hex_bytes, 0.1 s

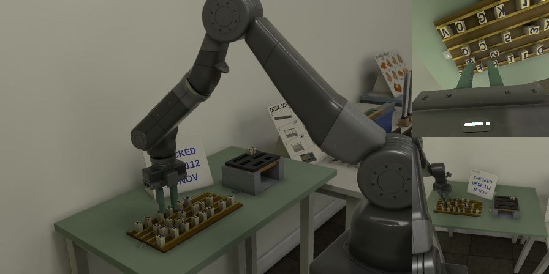R -136 521 1047, 0 100 0, 83 0 56, 27. Base. Camera 609, -2 30 95, 100 6 0

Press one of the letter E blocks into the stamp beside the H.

7E77918708017FF745C19800800800
